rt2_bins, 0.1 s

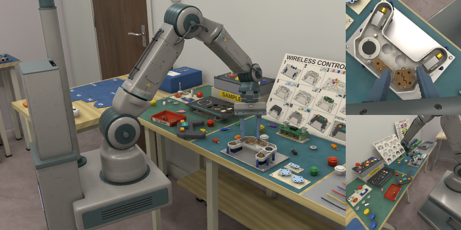R 528 -39 62, -18 -29 -94, -85 53 -1, 42. Base. Camera -228 -1049 649, 38 85 -37, 90 -43 -5

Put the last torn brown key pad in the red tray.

0 128 128 127 128 128 128 157 128 128 128
